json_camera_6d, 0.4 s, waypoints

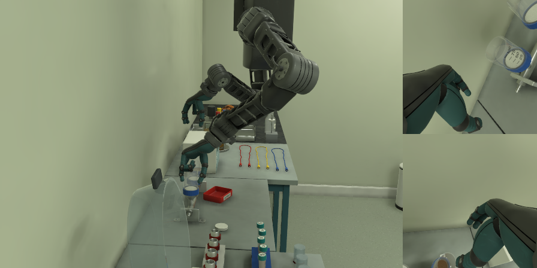R -32 -48 1875, -6 98 19, -73 -17 66, 66, tips 15 7 124, 24 87 125, 6 88 125, -10 40 66. L -35 151 1566, -16 96 -22, 92 7 -38, 31, tips 15 -14 124, 15 -78 125, 6 -44 74, -10 -40 65. Base. Camera 718, 1 -97 -24
{"right": {"position": [-0.032, -0.048, 1.875], "rotation": [-0.677, 0.096, -0.730, -0.734, -0.170, 0.658], "gripper": 0.066, "thumb": [0.015, 0.007, 0.124], "index": [0.024, 0.087, 0.125], "middle": [0.006, 0.088, 0.125], "ring": [-0.010, 0.040, 0.066]}, "left": {"position": [-0.035, 0.151, 1.566], "rotation": [0.348, 0.261, 0.901, 0.923, 0.072, -0.377], "gripper": 0.031, "thumb": [0.015, -0.014, 0.124], "index": [0.015, -0.078, 0.125], "middle": [0.006, -0.044, 0.074], "ring": [-0.010, -0.040, 0.065]}, "base": [0.000, 0.000, 0.000]}

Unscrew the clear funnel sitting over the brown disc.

{"right": {"position": [-0.017, 0.018, 1.881], "rotation": [-0.788, 0.123, -0.604, -0.616, -0.187, 0.765], "gripper": 0.068, "thumb": [0.015, 0.005, 0.124], "index": [0.024, 0.088, 0.125], "middle": [0.006, 0.088, 0.125], "ring": [-0.010, 0.040, 0.067]}, "left": {"position": [0.047, 0.161, 1.605], "rotation": [0.661, 0.427, 0.618, 0.618, 0.157, -0.770], "gripper": 0.038, "thumb": [0.015, -0.010, 0.125], "index": [0.015, -0.083, 0.126], "middle": [0.006, -0.044, 0.075], "ring": [-0.010, -0.040, 0.066]}, "base": [0.000, 0.000, 0.000]}
